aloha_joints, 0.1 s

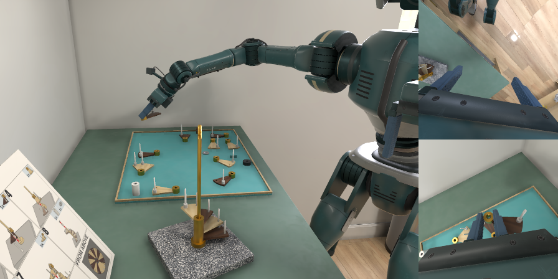R joints 95 95 -105 87 -123 50 54, 430 -695 162, 46 -48 -75, -72 -69 0, 21. L joints 97 47 -75 117 -76 106 -107, 379 174 292, 0 0 -100, 0 100 0, 110. Torso joints 364. Base. Camera 936 307 504, -59 -72 -37, -78 62 2
[1.696, 0.816, -1.302, 2.036, -1.326, 1.850, -1.874, 1.00, 1.653, 1.653, -1.838, 1.527, -2.143, 0.870, 0.941, 0.19, 0.364, 0.000, 0.000, 0.000]

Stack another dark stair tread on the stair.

[1.696, 0.817, -1.302, 2.037, -1.326, 1.849, -1.874, 1.00, 1.669, 1.643, -1.766, 1.619, -2.043, 0.967, 0.809, 0.00, 0.364, 0.000, 0.000, 0.000]
